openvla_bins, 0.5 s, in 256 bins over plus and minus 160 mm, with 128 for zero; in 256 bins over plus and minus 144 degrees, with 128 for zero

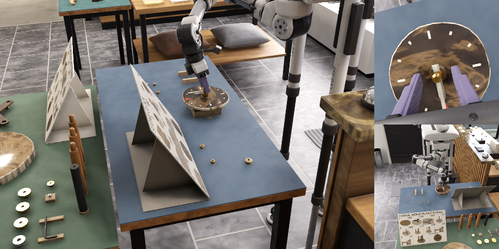R 67 -142 1604, 30 77 56, 25 51 -82, 45. Base. Camera 834, -3 -85 -53

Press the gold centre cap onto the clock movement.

127 108 115 128 128 128 104 128 128 128
